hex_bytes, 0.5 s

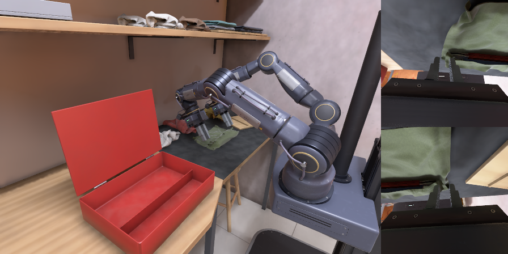R 224 422 1097, 46 82 -35, 61 0 79, 20. L 81 422 910, 46 82 -34, 60 0 80, 20. Base. Camera 471, 1 38 93, 100 -2 0

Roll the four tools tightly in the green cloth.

8E882C66B7F695D7FBC5C8F57F166A80E954813C5C800800800
